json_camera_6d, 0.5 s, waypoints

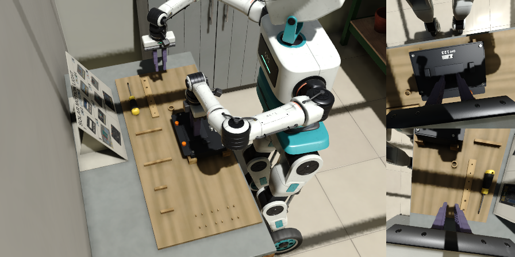R -141 -265 1960, -1 65 76, -96 21 -18, 23. L 8 1 1807, -1 65 76, 27 74 -62, 35. Base. Camera 2312, 0 -65 -76
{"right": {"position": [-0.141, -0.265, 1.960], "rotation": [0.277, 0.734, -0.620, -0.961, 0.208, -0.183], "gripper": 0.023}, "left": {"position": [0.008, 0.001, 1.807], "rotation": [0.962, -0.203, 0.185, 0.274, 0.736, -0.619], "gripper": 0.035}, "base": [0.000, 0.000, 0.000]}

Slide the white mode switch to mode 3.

{"right": {"position": [-0.140, -0.263, 1.960], "rotation": [0.277, 0.729, -0.626, -0.961, 0.210, -0.180], "gripper": 0.023}, "left": {"position": [0.009, -0.001, 1.805], "rotation": [0.962, -0.203, 0.184, 0.274, 0.736, -0.619], "gripper": 0.050}, "base": [0.000, 0.000, 0.000]}
